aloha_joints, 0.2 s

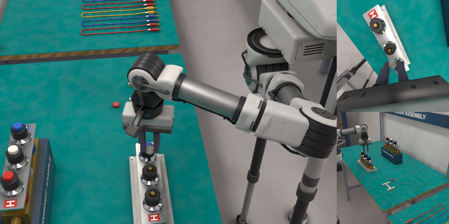R joints -85 106 70 116 66 100 76, 606 161 170, 0 0 -100, 93 -37 0, 21. Torso joints 575. Base. Camera 747 893 959, -18 -72 -67, -97 25 0
[-1.489, 1.849, 1.223, 2.018, 1.159, 1.748, 1.332, 0.19, 0.575, 0.000, 0.000, 0.000]

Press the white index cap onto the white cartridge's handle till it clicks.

[-1.502, 1.827, 1.252, 1.980, 1.204, 1.749, 1.396, 0.10, 0.575, 0.000, 0.000, 0.000]
